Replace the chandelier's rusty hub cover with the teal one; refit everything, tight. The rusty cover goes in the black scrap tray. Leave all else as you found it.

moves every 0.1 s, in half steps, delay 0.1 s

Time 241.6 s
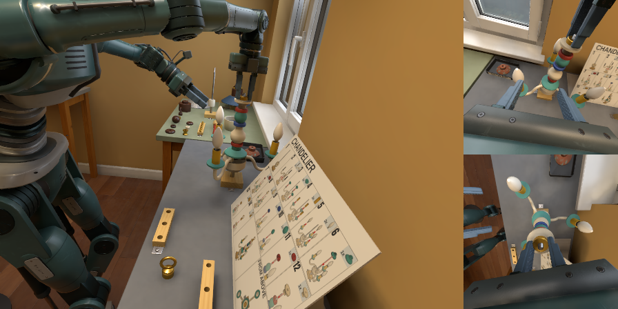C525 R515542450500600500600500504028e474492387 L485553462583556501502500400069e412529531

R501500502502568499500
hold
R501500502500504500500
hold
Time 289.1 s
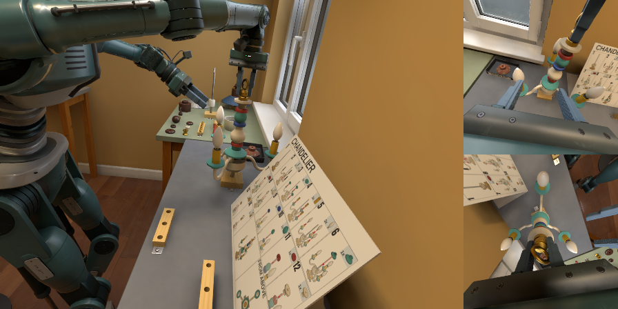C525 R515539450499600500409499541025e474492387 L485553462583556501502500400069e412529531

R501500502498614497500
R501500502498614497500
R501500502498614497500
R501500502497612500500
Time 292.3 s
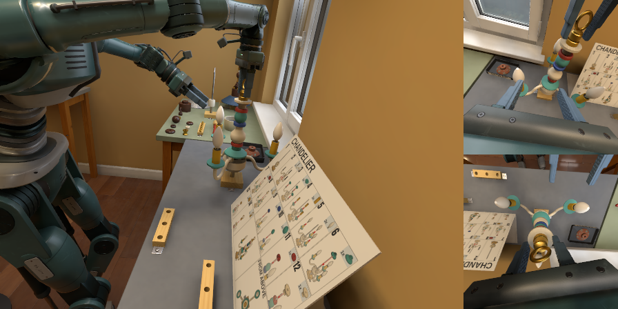C525 R515539450500600500450500587046e474492387 L485553462583556501502500400069e412529531

R500500500501392502500
R502500499500390500500
R500500500500390500500
R500500500500390500500
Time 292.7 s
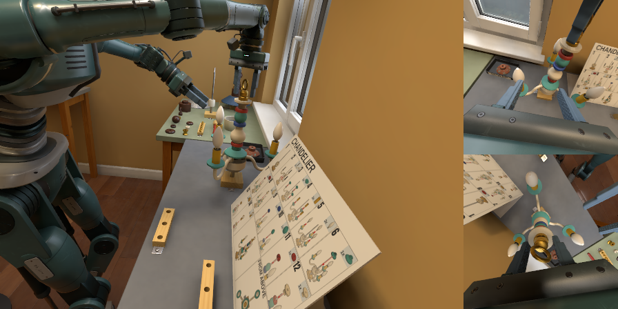C525 R515539450500600500403500525046e475493386 L485553462583556501502500400069e412529531

R500500500500390500500
R500500500498390501500
R500500500500390503500
R500500500501390502500
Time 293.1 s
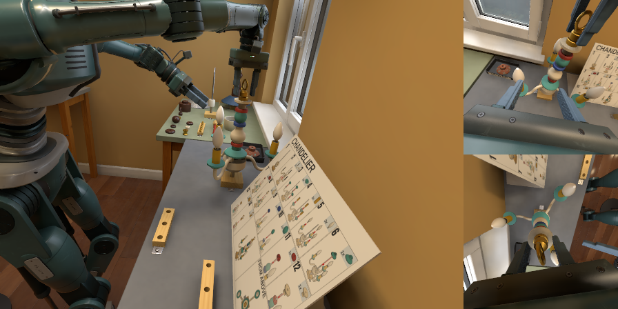C525 R515539450500600500415500447046e475494387 L485553462583556501502500400069e412529531

R500500500501398502500
R500500500500436500500
R500502500500476500500
hold
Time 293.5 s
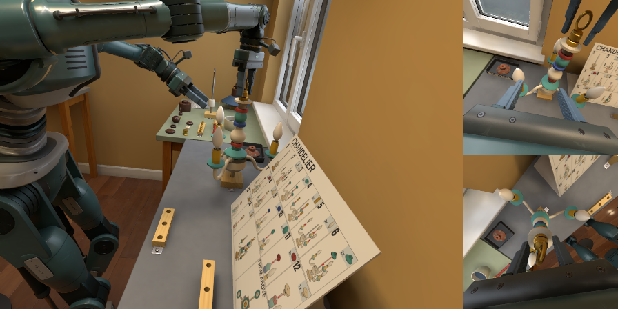C525 R515539450500600500450500413046e475494387 L485553462583556501502500400069e412529531

R500500500
R500500500500500500460
R500500500500500500460
R500500500500500500460
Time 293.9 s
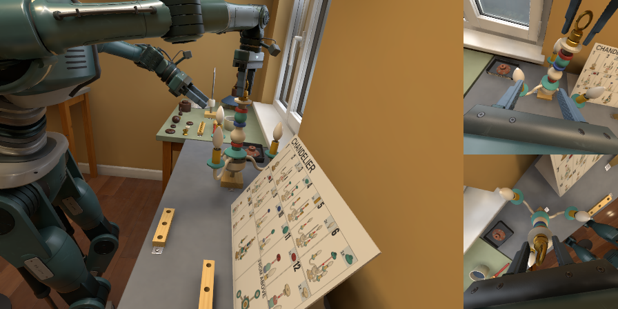C525 R515539450500600500450500413035e475494387 L485553462583556501502500400069e412529531

R500500500500500500465
hold
hold
R500500500500508500500
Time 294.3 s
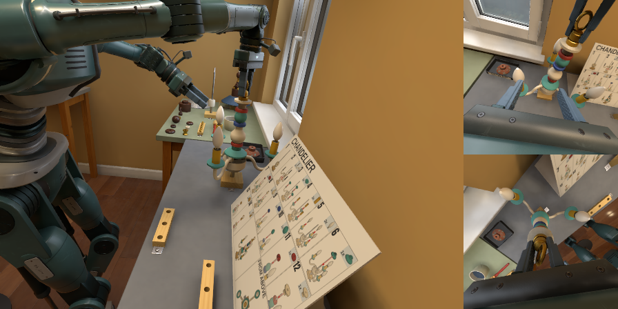C525 R515539450500600500450500413025e475494387 L485553462583556501502500400069e412529531

R500500500500546500500
R500500500499586498500
R500500500499606498500
R500500500499610498500
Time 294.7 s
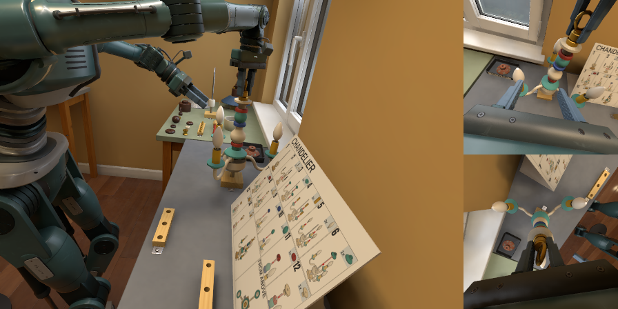C525 R515539450500600500414500449024e475494387 L485553462583556501502500400069e412529531

R501500502500610500500
R501500502500612500500e495490504
R501500502499612498500
R501500502499610498500
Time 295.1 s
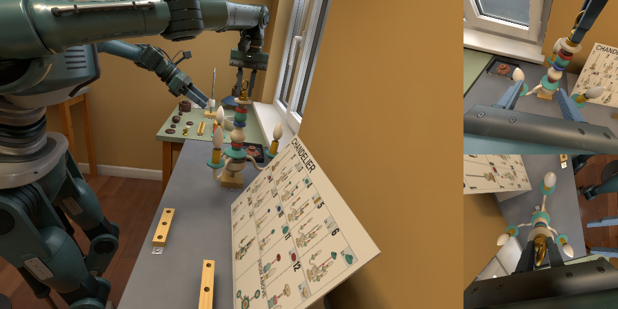C525 R515539450500600500404500528024e474492387 L485553462583556501502500400069e412529531

R501500502499610498500
R500500500500610497500
R500500500499612498500
R500500500499612498500
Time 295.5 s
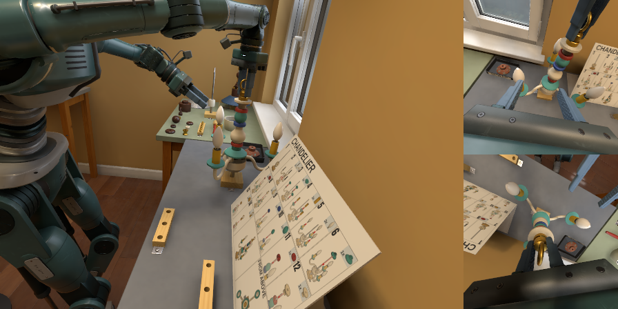C525 R515539450500600500454500589023e474491387 L485553462583556501502500400069e412529531

R500500500499610498500
R500500500499610498500
R500500500499610498500
R500500500499610498500
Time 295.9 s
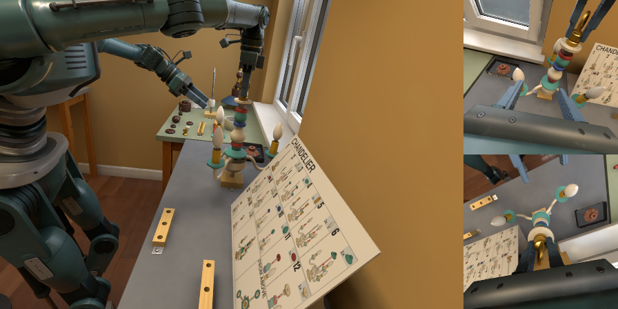C525 R515539450500600501532499595023e474491387 L485553462583556501502500400069e412529531

R500500500499612498500
R498500501497612500500
R498498501497610500500
R500498503499604498500
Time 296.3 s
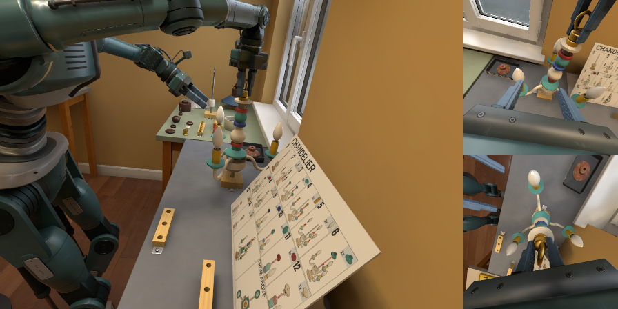C525 R515539450500600500590500543024e474490387 L485553462583556501502500400069e412529531

R501498502500570500500
R502500499500530500500
hold
hold
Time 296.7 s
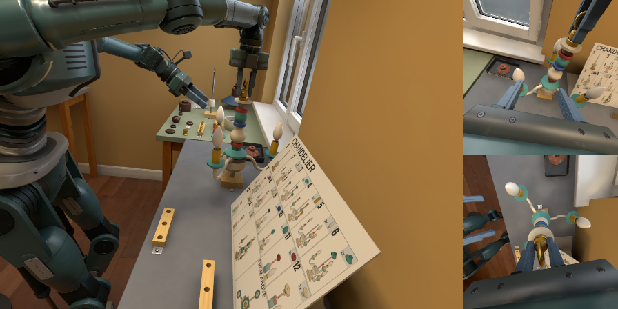C525 R515539450500600500599500514025e473489387 L485553462583556501502500400069e412529531

R502500499500534500500
R502500499500562500500
R500500500500548500500
R501500502500518500500
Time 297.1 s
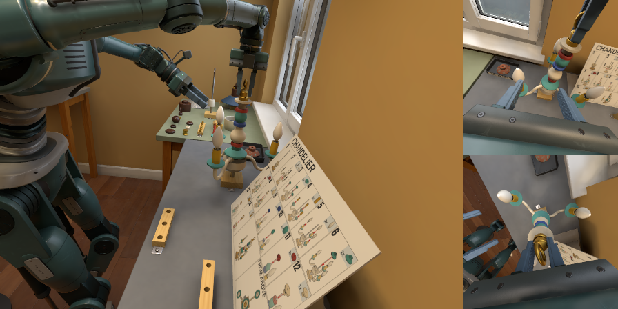C525 R515539450500600500599500486024e473489387 L485553462583556501502500400069e412529531

hold
R500500500500500500500
hold
hold
R500500500500498500522
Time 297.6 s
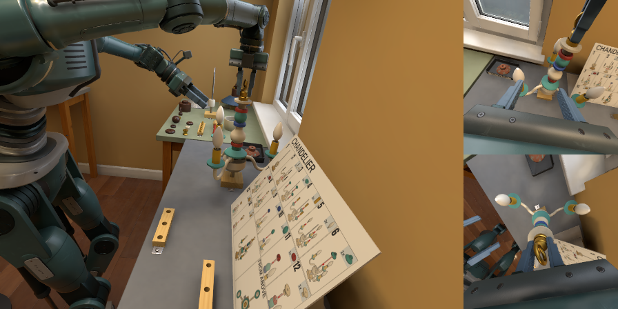C525 R515539450500600500599500484024e473489387 L485553462583556501502500400069e412529531

hold
hold
hold
hold
